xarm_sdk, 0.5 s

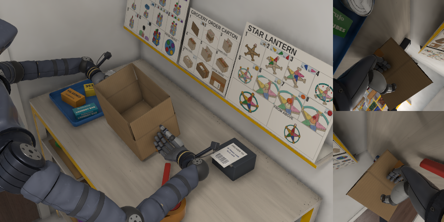R 574 -43 989, -25 87 42, 25 48 -84, 53, tips 15 13 124, 21 81 126, 4 81 126, -13 80 122, -28 83 109. L 534 279 990, -2 -91 42, -36 39 84, 53, tips 15 -13 124, 21 -80 126, 4 -82 125, -12 -81 122, -28 -83 109. Base. Camera 29 -1054 1993, 38 68 -62, 88 -48 0
right.set_servo_cartesian([574.4, -42.8, 988.8, -63.4, -19.8, 6.6])
right.set_gripper_position(468)
right.move_thumb(14.8, 13.2, 124.2)
right.move_index(21.3, 80.9, 125.9)
right.move_middle(4.4, 81.2, 126.1)
right.move_ring(-12.7, 80.5, 121.6)
right.move_little(-27.7, 82.9, 109.4)
left.set_servo_cartesian([533.6, 279.4, 989.5, 63.8, -19.8, 8.0])
left.set_gripper_position(468)
left.move_thumb(15.0, -13.4, 124.5)
left.move_index(21.0, -80.4, 125.7)
left.move_middle(3.7, -82.2, 125.5)
left.move_ring(-12.4, -80.7, 121.5)
left.move_little(-27.5, -82.8, 109.0)
base.move(0.0, 0.0, 0.0)

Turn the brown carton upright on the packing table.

right.set_servo_cartesian([584.7, -35.6, 950.7, -63.0, 4.0, 7.0])
right.set_gripper_position(508)
right.move_thumb(14.8, 13.3, 124.2)
right.move_index(20.9, 90.1, 125.1)
right.move_middle(4.4, 80.7, 126.0)
right.move_ring(-12.7, 80.4, 121.5)
right.move_little(-27.5, 82.3, 109.3)
left.set_servo_cartesian([546.3, 275.7, 951.0, 62.9, 4.4, 7.0])
left.set_gripper_position(501)
left.move_thumb(15.1, -13.6, 124.5)
left.move_index(22.0, -88.5, 125.7)
left.move_middle(3.4, -81.0, 125.4)
left.move_ring(-12.3, -80.9, 121.5)
left.move_little(-27.2, -82.0, 108.8)
